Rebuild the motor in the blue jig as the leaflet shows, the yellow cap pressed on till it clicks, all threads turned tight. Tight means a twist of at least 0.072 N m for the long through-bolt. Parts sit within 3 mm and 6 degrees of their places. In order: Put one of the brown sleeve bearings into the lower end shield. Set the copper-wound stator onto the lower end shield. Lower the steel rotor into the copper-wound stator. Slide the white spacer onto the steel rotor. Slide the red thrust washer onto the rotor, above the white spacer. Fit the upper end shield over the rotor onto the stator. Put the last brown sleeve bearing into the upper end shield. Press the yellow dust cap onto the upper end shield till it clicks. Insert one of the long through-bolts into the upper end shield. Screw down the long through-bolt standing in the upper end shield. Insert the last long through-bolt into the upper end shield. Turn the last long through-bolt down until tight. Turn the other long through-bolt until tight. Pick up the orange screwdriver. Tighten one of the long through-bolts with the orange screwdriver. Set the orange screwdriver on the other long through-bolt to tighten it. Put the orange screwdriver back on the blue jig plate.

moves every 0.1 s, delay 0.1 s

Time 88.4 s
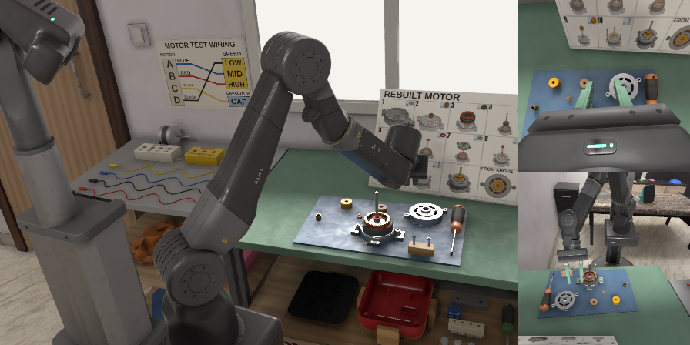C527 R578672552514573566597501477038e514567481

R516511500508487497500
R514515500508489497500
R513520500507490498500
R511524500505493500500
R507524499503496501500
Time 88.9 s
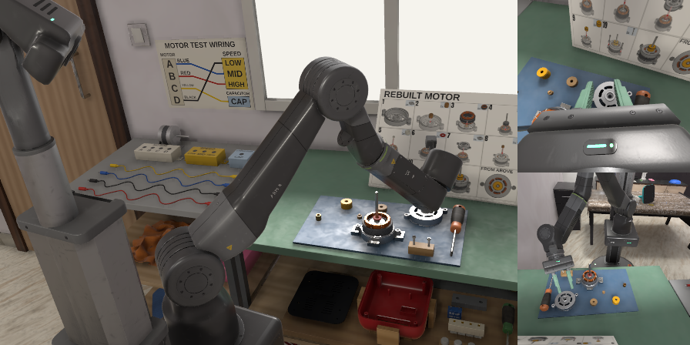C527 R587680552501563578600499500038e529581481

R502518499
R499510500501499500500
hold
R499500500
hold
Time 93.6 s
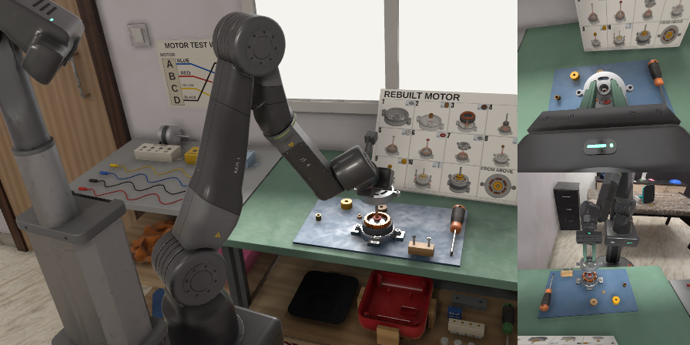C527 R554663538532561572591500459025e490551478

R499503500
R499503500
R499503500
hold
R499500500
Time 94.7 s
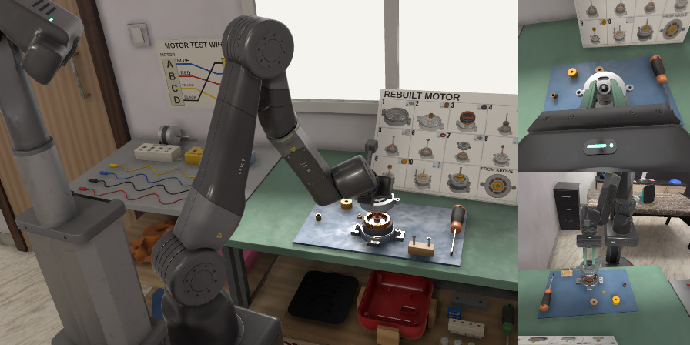C527 R554671538532561572591500459025e496556483

R499526500
R499520499
R499513499
R499507500
R499502500
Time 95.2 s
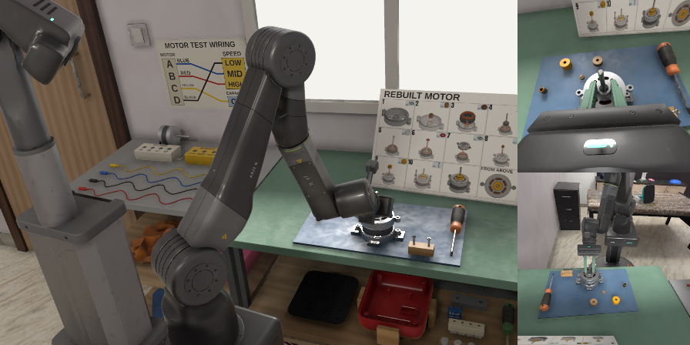C527 R554682538532561572591500459025e503562488

hold
hold
R499500499499500500510
R499499499499500500509
hold
hold
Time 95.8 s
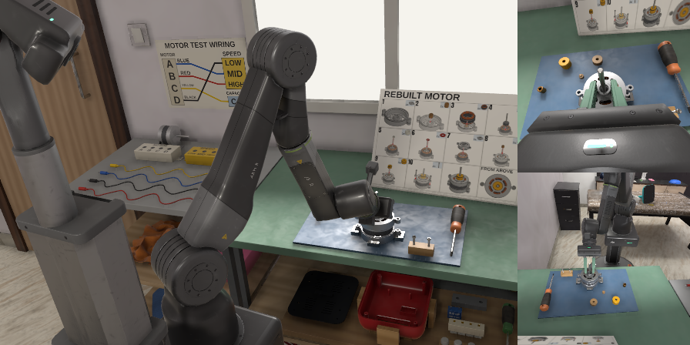C527 R554682538532562572591500459025e503562488

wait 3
R499499500
hold
hold
R493492494500501501500
R487487488500501501494
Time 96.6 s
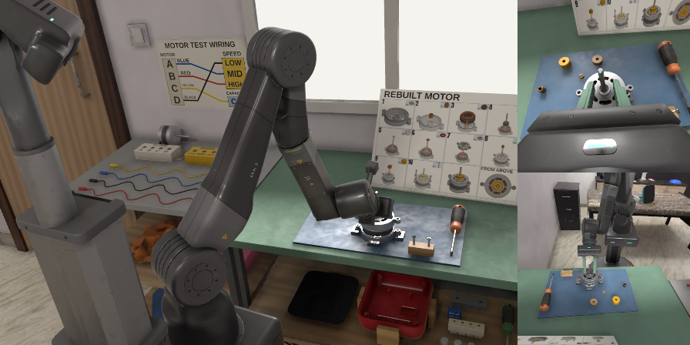C527 R553681537532562571591500458034e502560487

R481487489499501503500
R479493495497500505500
R478498500495500507500
R479501502494501509500
R479502503491503511500
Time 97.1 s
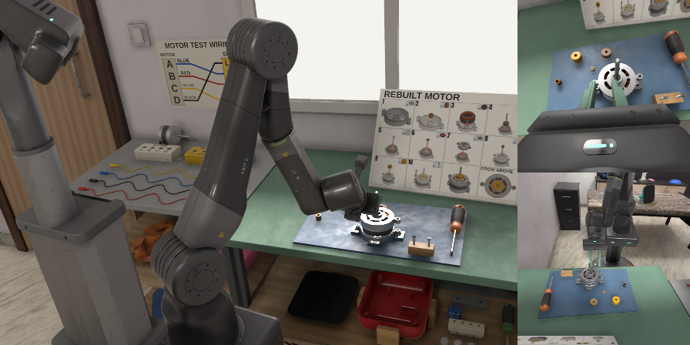C527 R543678535527569567590507457028e493555484

R479503503489505512500
R478505504487507510500
R478505505486509507500
R482503506488508503500
R487502506491507501500
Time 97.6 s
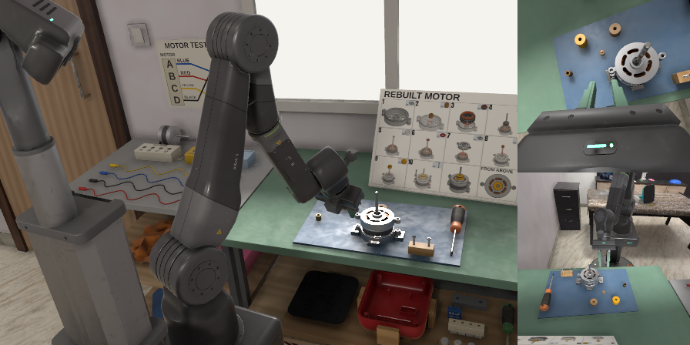C527 R533681538522586547582509444028e485551485

R489503506493506500500
R489503507494506499500
R488502511494509495500
R485502515494512492500
R486502516496512491500
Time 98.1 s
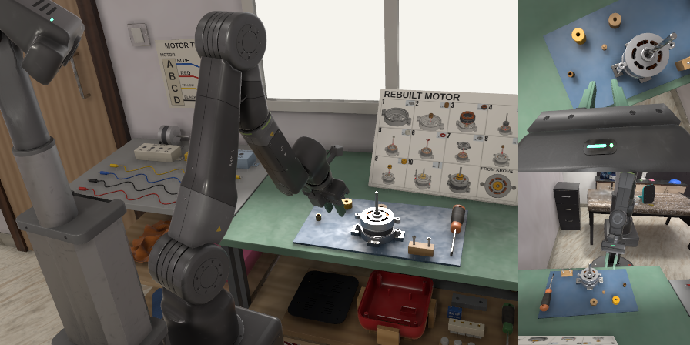C527 R527682543534589531572497431028e479551491

R490502515500509491500
R493501515503508490500
R493501517507509490500
R492501520510509489500
R493501520512507491500
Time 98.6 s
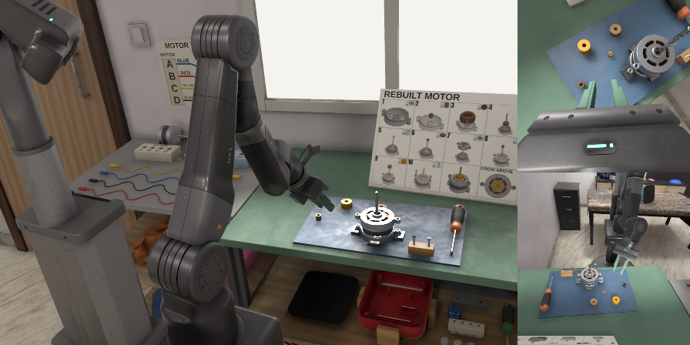C527 R523683552555578529558489419028e478555500

R493502518512504493500
R493504515511503496500
R492507515509502497500
R493512513506501498500
R495515510503500500500
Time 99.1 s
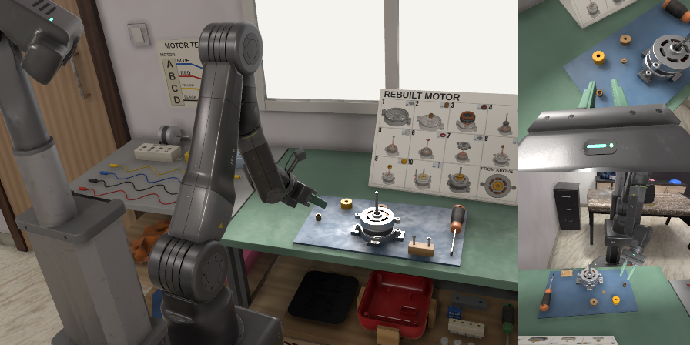C527 R519687561563567539553499415028e479561509

R498513505
R499509501
R499505499
hold
hold
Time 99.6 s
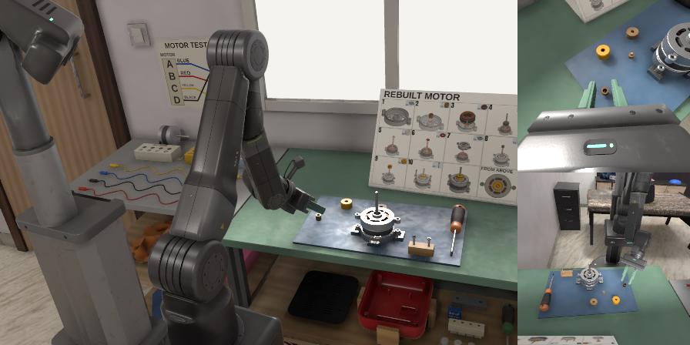C527 R519691563562567539553500415028e481565513

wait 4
R500499499
hold
hold
R500506499
R500511499
R500510500
R500506499
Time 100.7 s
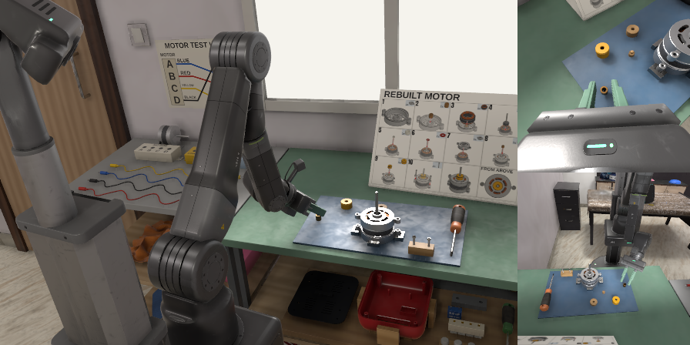C527 R519694563562567539553500415028e483567516

R500503499
hold
hold
R499499499501499500472
hold
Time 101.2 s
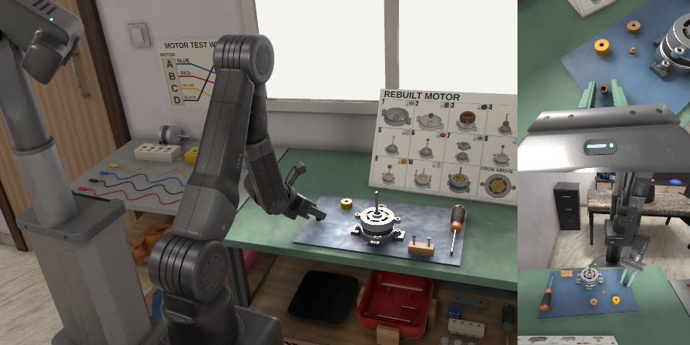C527 R519696563562567540554500416028e484568516

R500499499500500500500
hold
hold
hold
hold
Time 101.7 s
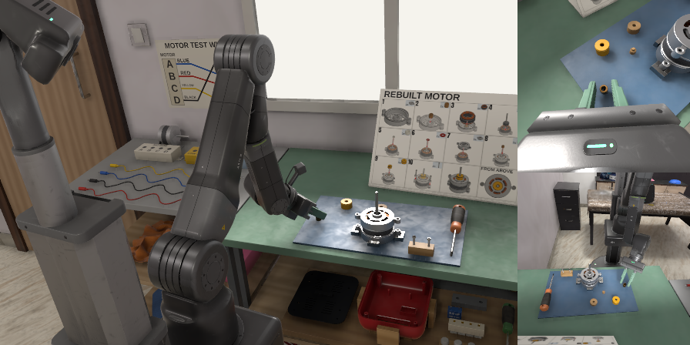C527 R519696563562567540554500416025e484568516

hold
hold
hold
R503488497
R509477493500501500500
R520469485500505500500
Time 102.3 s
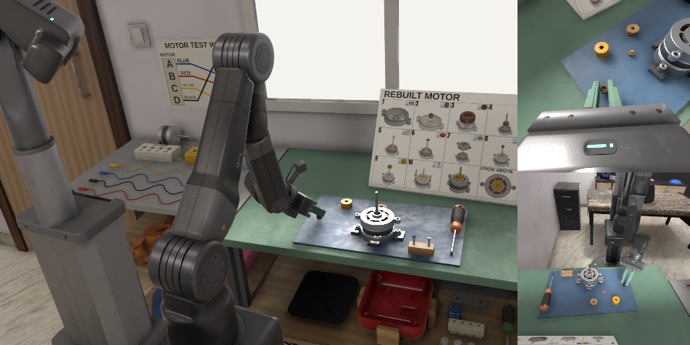C527 R521691562562567540554500416015e483564512

R530466479500508500500
R536464475500510500500
R538464473500512499500
R538464473500513499500
R537465474500513499500
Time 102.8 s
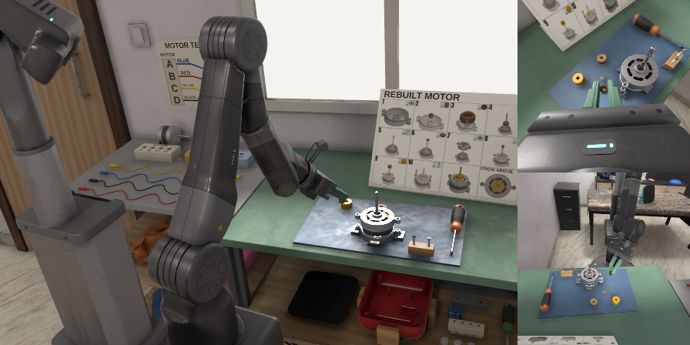C527 R539673549569567527537500407015e480553494

R535466475500512500500
R533468476500510500500
R527478480500506499500
R520489486500503499500
R511499493
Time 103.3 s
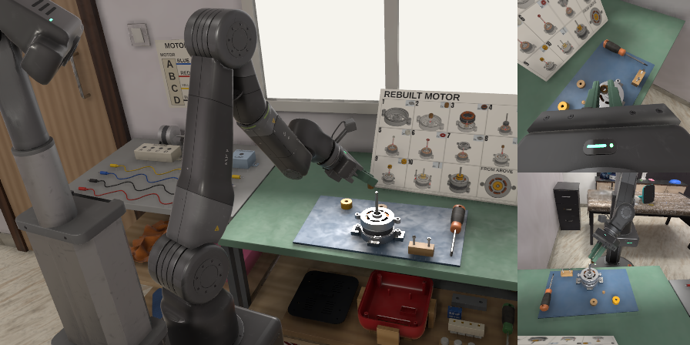C527 R554660537572567518523500403015e478549484

R504504497
hold
R499501500
hold
hold
hold
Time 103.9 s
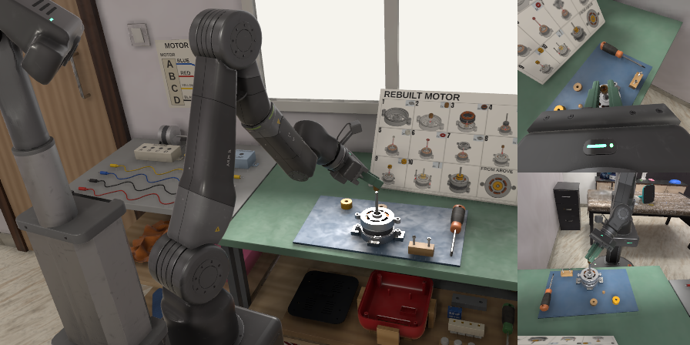C527 R555661537572567517523500403015e479549485

hold
hold
R499499500
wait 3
R499500500
R499502500
R500504500
R500505499
R500505499
